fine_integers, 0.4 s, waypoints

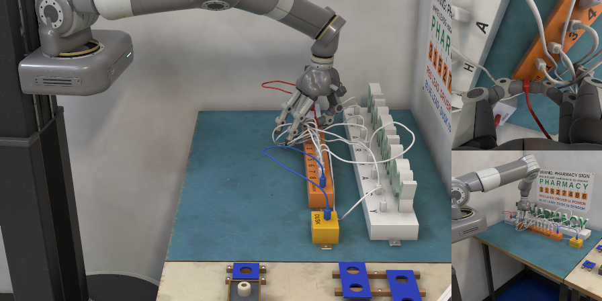R 629 210 853, -8 1 -100, -79 -61 6, 6, tips 0 -17 157, 30 95 176, 0 12 159, -30 95 176. Base. Camera 751 -1593 1660, -18 88 -44, 98 19 -3
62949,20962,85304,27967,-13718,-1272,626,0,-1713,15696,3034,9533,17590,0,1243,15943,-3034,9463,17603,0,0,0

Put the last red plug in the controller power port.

62939,20945,83932,27969,-13726,-1317,0,0,-180,14799,3034,9567,17587,0,-1362,14320,-3034,9471,17596,2,0,3
